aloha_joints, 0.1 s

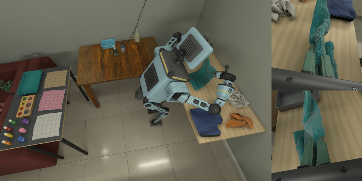R joints 104 37 -51 99 110 -73 149, 523 -63 1085, 1 82 -57, 100 -1 1, 4. L joints 121 51 -75 99 130 -64 135, 520 122 1081, 0 -82 -58, -100 0 0, 7. Torso joints 374. Base. Camera -370 -883 2207, 5 55 -83, 99 -15 -4
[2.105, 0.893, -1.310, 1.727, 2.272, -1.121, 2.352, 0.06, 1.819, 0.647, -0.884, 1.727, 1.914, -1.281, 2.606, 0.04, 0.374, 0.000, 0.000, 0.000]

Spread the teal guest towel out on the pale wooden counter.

[2.153, 0.897, -1.323, 1.750, 2.306, -1.101, 2.381, 0.06, 1.840, 0.667, -0.858, 1.751, 1.943, -1.292, 2.634, 0.00, 0.374, 0.000, 0.000, 0.000]
